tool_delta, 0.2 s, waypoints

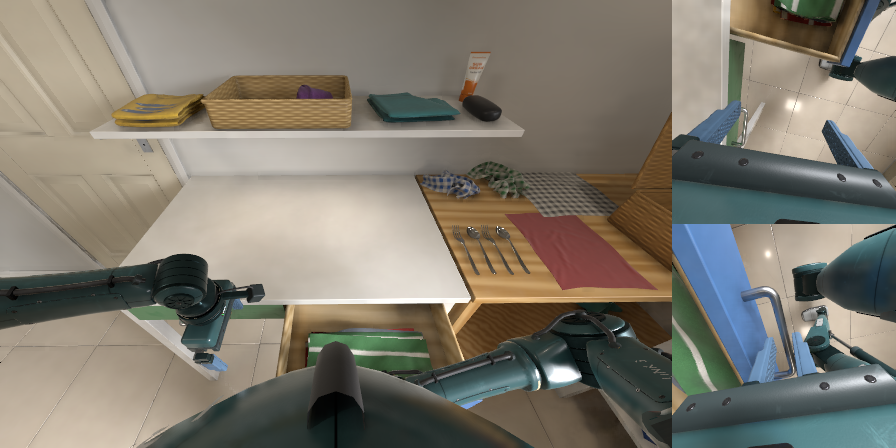R 84 639 76, 1 100 1, 1 1 -100, 23. L -219 499 205, 0 100 6, 2 6 -100, 110. Base. Head 0 43. Camera 1403, 0 68 73, 100 0 0

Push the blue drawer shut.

R499499505499500500500 B500500500 E501499
